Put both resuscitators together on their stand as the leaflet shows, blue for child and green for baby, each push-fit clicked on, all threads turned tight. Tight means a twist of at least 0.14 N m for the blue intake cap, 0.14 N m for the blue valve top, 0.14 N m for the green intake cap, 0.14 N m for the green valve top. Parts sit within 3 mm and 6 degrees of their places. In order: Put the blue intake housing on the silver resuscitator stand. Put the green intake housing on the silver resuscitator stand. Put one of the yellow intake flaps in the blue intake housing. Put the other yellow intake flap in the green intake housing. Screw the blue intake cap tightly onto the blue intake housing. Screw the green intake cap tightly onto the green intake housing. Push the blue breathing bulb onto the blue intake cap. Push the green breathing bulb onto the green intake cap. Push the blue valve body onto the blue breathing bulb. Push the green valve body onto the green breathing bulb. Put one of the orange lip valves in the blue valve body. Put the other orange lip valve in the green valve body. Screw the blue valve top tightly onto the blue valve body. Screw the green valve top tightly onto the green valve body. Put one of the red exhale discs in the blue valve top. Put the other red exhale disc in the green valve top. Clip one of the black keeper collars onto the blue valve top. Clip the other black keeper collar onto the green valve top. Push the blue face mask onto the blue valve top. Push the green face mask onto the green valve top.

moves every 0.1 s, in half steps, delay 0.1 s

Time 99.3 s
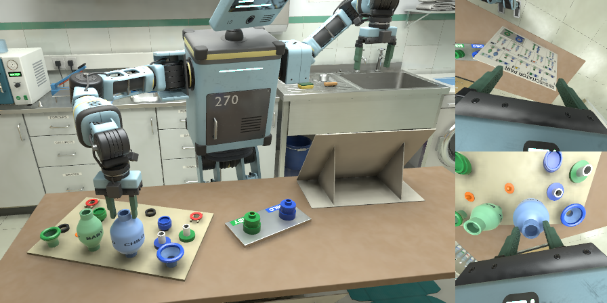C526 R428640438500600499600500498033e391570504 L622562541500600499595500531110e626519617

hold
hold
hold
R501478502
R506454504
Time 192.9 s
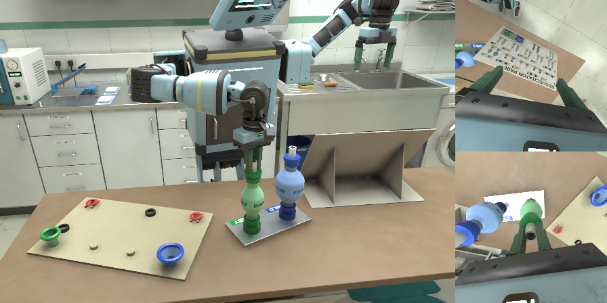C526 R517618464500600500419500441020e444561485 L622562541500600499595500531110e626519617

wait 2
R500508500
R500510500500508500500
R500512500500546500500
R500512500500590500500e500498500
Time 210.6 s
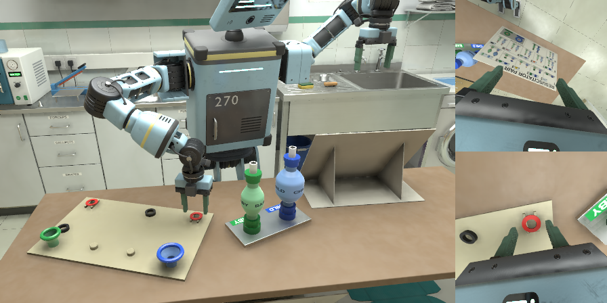C526 R472666479500600500598500481058e407572493 L622562541500600499595500531110e626519617

hold
hold
R500512500
R500522500
R501524502e500524500
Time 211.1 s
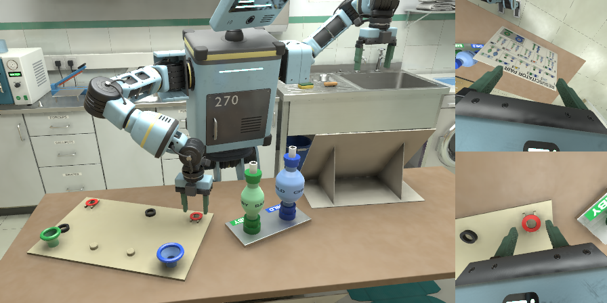C526 R472667479500600500598500481058e408574493 L622562541500600499595500531110e626519617

R503518501e496524502
R500512500
R499506498
R500504500
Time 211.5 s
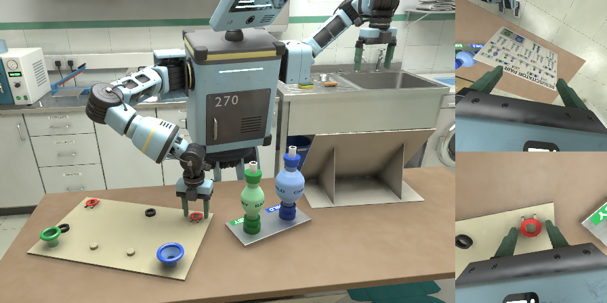C526 R472671479500600500598500481058e407577493 L622562541500600499595500531110e626519617

hold
hold
hold
R500500500500500500480
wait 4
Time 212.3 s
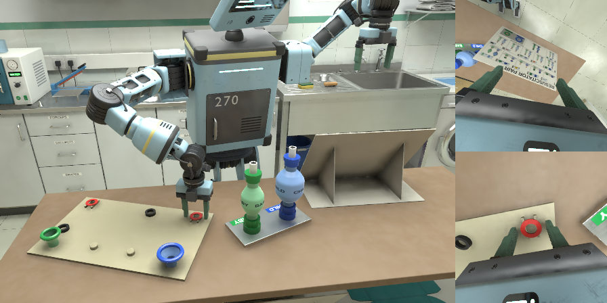C526 R472671479500600500598500481058e408577493 L622562541500600499595500531110e626519617

hold
hold
hold
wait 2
R504476500
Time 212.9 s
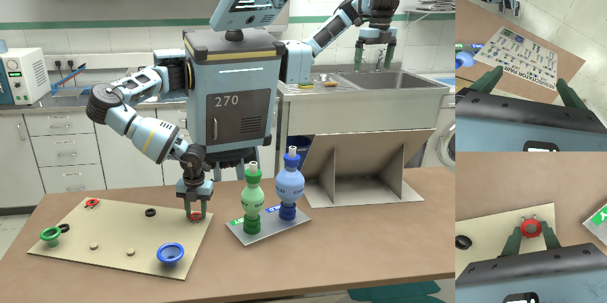C526 R472671479500600500598500481041e408577493 L622562541500600499595500531110e626519617

R512452501500498500500
R531430500496496500500
R550418502494496501500
R564410503495494503500e543452483
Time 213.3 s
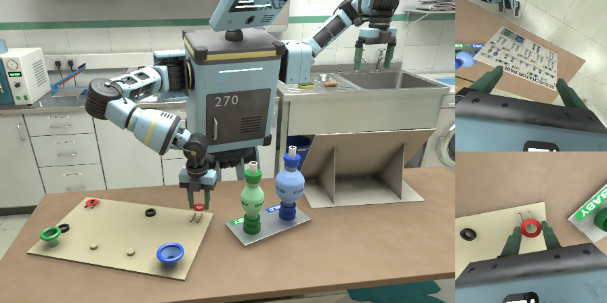C526 R479657480500600497599499483041e409571492 L622562541500600499595500531110e626519617

R572408504495492503500e554448482
R575408502494492501500e557448485
R575410502494492501500e559454488
R578412503492492502500e565452492
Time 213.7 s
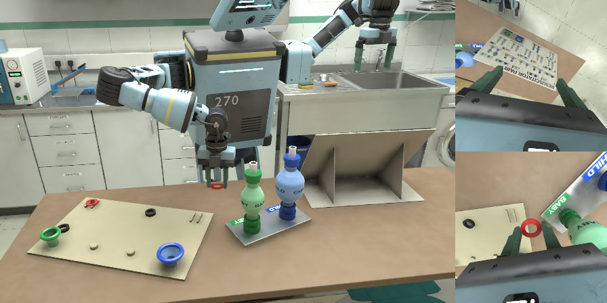C526 R494638480499600492599500489041e422560489 L622563541500600500595500531110e626519617

R581414504491492500500e570450496
R582418503491492500500
R585418504493492499500
R589420504491492500500
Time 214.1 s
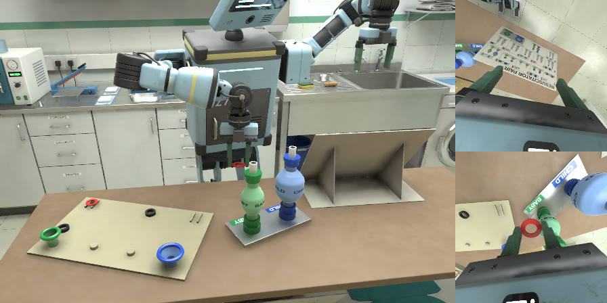C526 R512619481499599486600500495041e437550488 L622563541500600500595500531110e626519617

R591426503491492500500
R597434505491490500500e591464517
R601444505488490499500e594468522
R597466505488490499500e590482522
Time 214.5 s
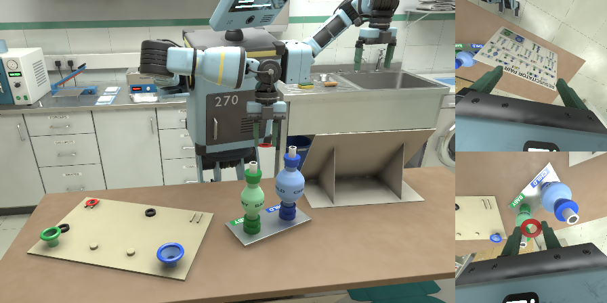C526 R533605482500598479600501502041e457543491 L622563541500600500595500531110e626519617

R587486503490490498500e578496521
R562508502
R537520502497496499500
R515522499497498499500
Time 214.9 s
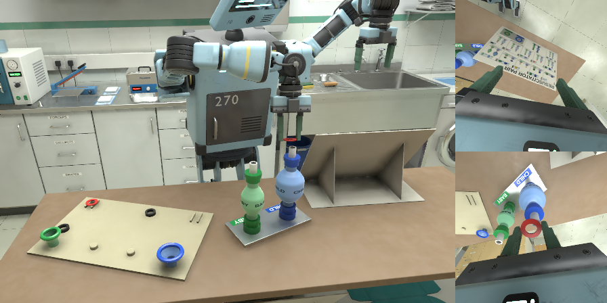C526 R547605482501597475600501507041e470544494 L622563541500600499595500531110e626519617

R506510499
R501504502
hold
hold
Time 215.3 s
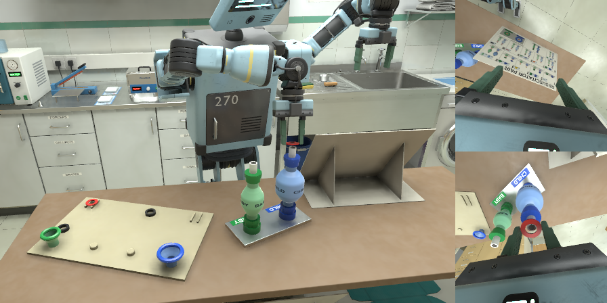C526 R548606482502596473600500507041e471545494 L622562541500600499595500531110e626519617

hold
R499502498
R501504497
R501506497
R501506497
R500506496
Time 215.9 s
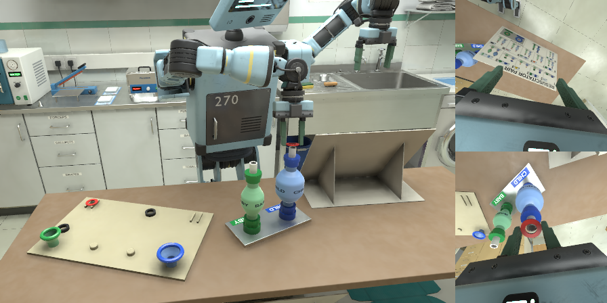C526 R548607482502596474600500507041e471545494 L622562541500600499595500531110e626519617

R500506496
R500506496
R500506496
R500504496503500501500
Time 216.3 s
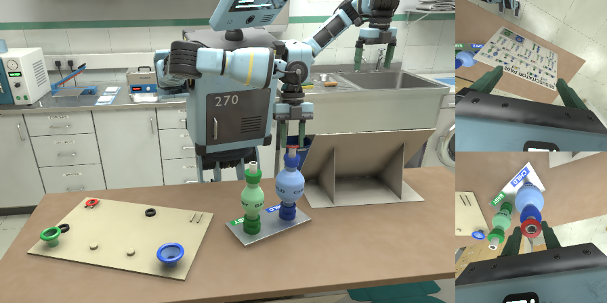C526 R548608481502596474600500507041e471546494 L622562541500600499595500531110e626519617

R500504496504500500500
R501504497512500501500
R500502500521500501500
R501502502526500503500
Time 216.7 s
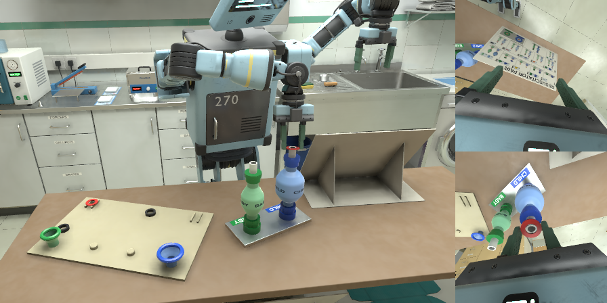C526 R548609480501598480600500507041e471549493 L622562541500600499595500531110e626519617

R500502500528500502500
R501504502523500502500
R501506502514500502500
R499508503507500501500
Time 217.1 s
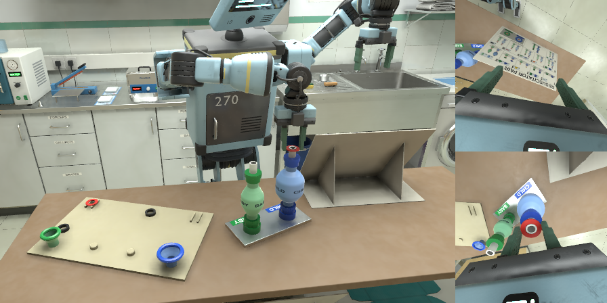C526 R548610480500600497600500507041e472553492 L622563541500600499595500531110e626519617

R499508503
R499510503
R500510500
R500510500
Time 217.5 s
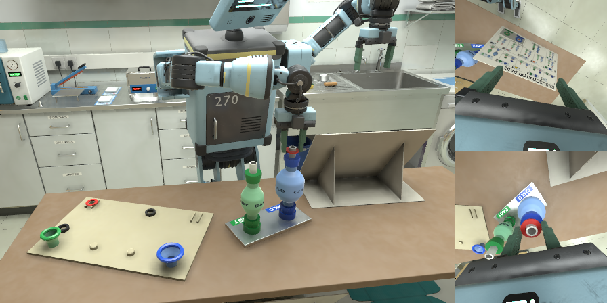C526 R548612481500600500600500507041e472555491 L622562541500600499595500531110e626519617

R500510500
R500510500
R499510498
R499510498
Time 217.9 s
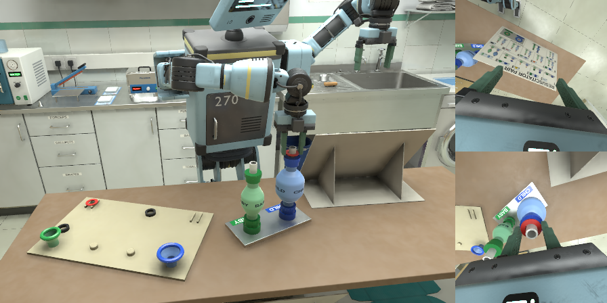C526 R548614481500600500600500507041e472556491 L622562541500600499595500531110e626519617

R500510500e503498501
R500510500
hold
R500500500 L500500500
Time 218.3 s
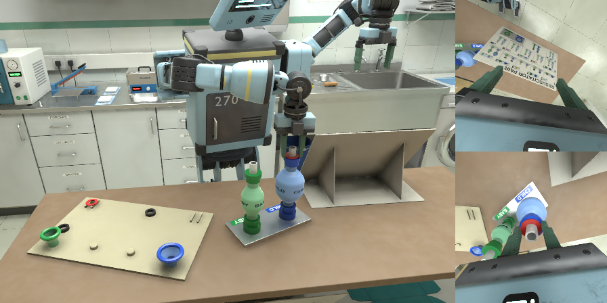C526 R548616481500600500600500507041e472556491 L622562541500600499595500531110e626519617

hold
hold
hold
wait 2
R500498500
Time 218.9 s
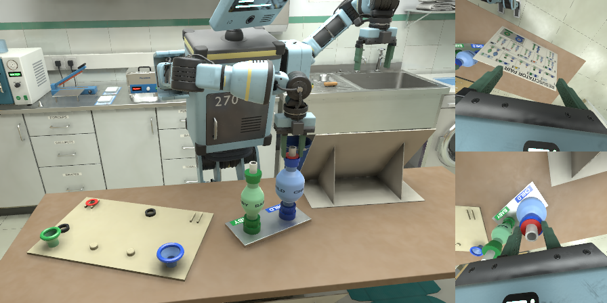C526 R548616481500600500600500507041e472556491 L622562541500600499595500531110e626519617

R500496500500500500515
hold
hold
hold
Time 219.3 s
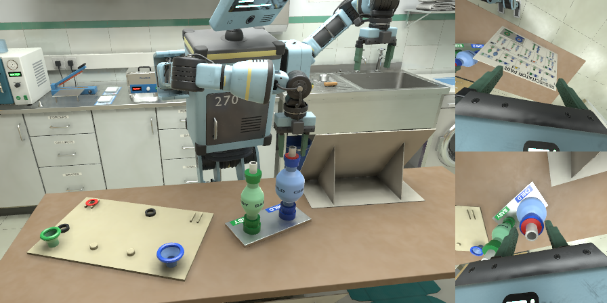C526 R548615481500600500600500507056e472555491 L622562541500600499595500531110e626519617

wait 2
R500476500
R498454501
R483442502
R462450504
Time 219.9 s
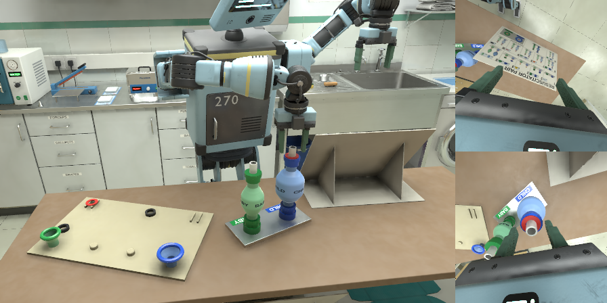C526 R547609481500600500600500507056e470552492 L622562541500600499595500531110e626519617

R429466507500502500500
R399490508501506502500e400480483
R379508509501506502500e380488484
R372522513500506500503e374502490
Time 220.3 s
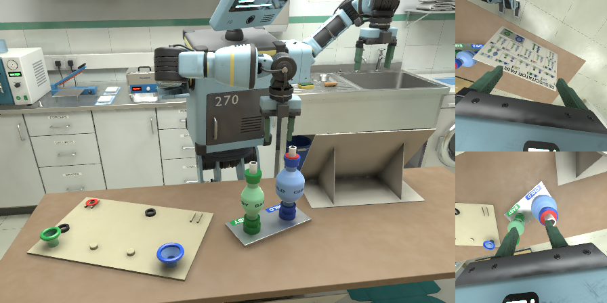C526 R530603482500600499600500505056e451547489 L622562541500600499595500531110e626519617

R373532515500506500500e373512497
R375534514503506501500e377516509
R372540513503506501500e376524516
R375538514500506500500e377526526
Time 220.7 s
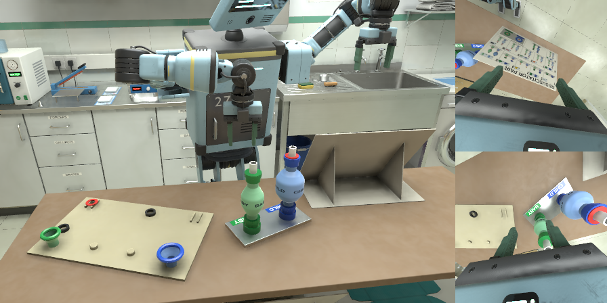C526 R507609485500600500600500501059e430550489 L622563541500600500595500532110e627519617

R375544514501506502500e383532534
R376538511
R377542513501504502500
R375544514501506502500
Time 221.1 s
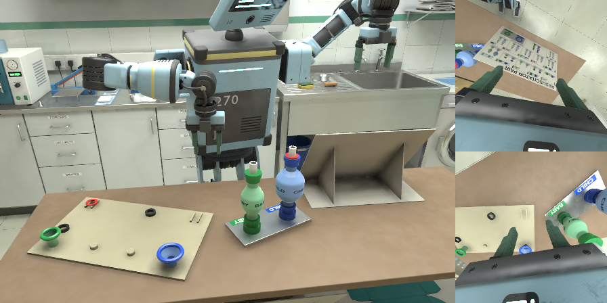C526 R476619489500600500600500497059e397559501 L622562541500600499595500531110e626519617

R377542513500506500500
R377542513500506500500
R377542513501506502500
R377542513501506502500
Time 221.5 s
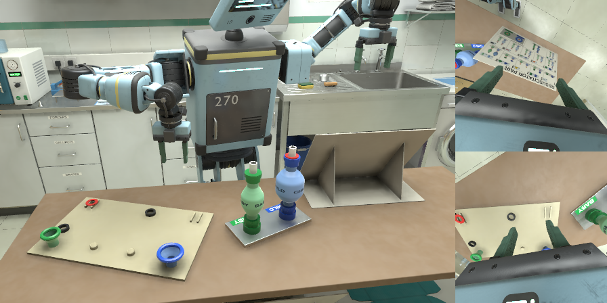C526 R450628492501600500600499493059e375569521 L622562541500600499595500531110e626519617

R377542513501506502500
R377542513498506501500
R377542513498506501500e459536619
R377544513501506502500e472534613
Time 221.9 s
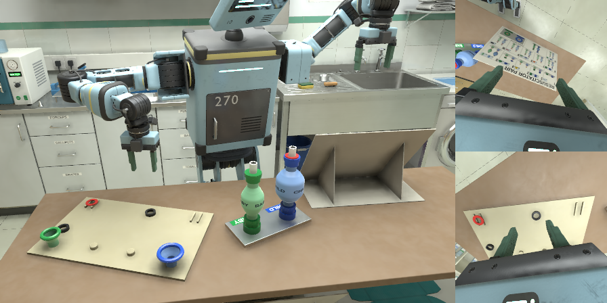C526 R423637495501600500599499488059e363578548 L622562541500600499595500531110e626519617

R380548511500506500500e485530599
R380552511e491520589
R383556512501504502500e496512572
R391558510499506503500e500510554
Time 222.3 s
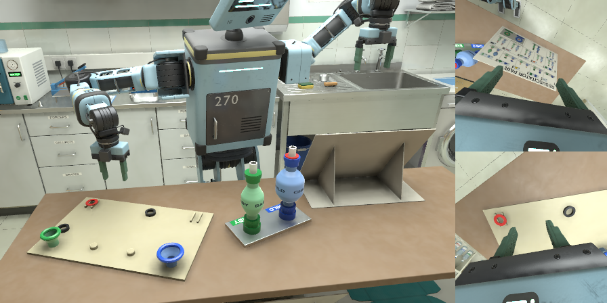C526 R400647498501600500599499485059e361582564 L622563541500600499595500531110e626519617

R409562510
R430560508500502500500
R455550505500502500500
R476540501
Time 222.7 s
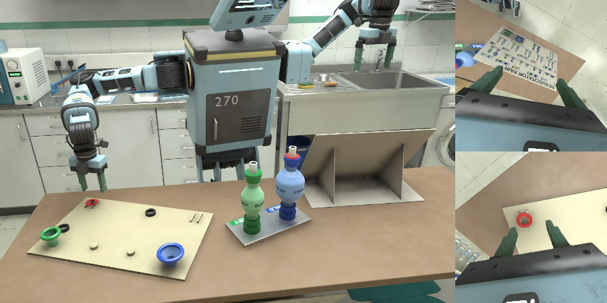C526 R379661500501600500598499482059e361583572 L622562541500600499595500531110e626519617

R491526500
R497512499
hold
R502502499
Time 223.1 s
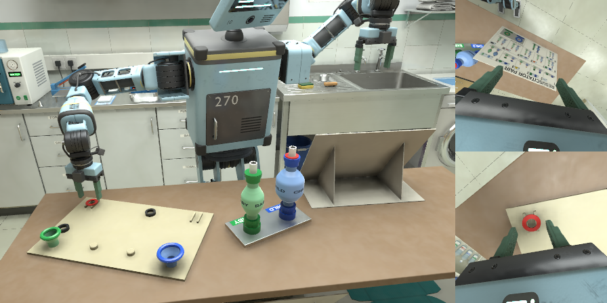C526 R377666501500600500598500482059e361583571 L622562541500600499595500531110e626519617

hold
R500500500
hold
hold
R501510502e500506500
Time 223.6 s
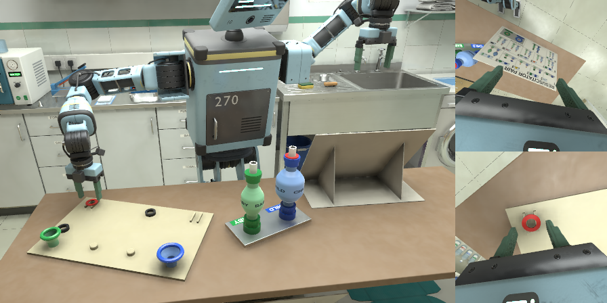C526 R377666501500600500598500482059e361583571 L622562541500600499595500531110e626519617

R501520502e501508497
R500524500
R500522500
R501512497498500501500
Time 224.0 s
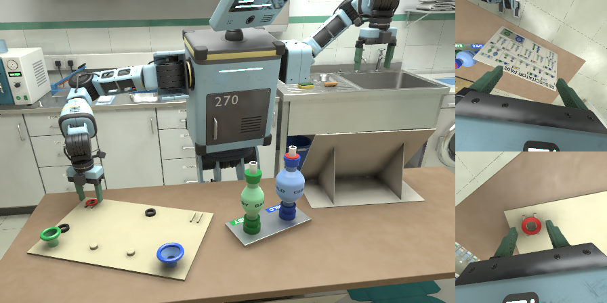C526 R377670501500600500598500482059e361584569 L622563541500600500595500531110e626519617

R500506500
hold
hold
R500500500500500500479
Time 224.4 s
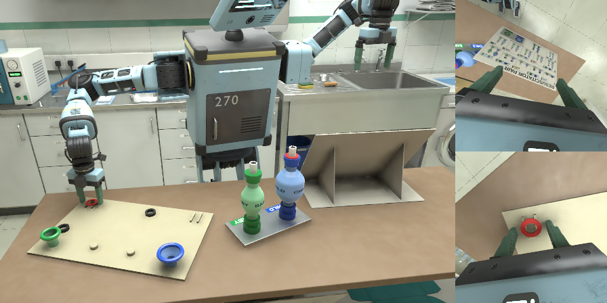C526 R377671501500600499598500482059e361584569 L622562541500600499595500531110e626519617

hold
hold
hold
hold
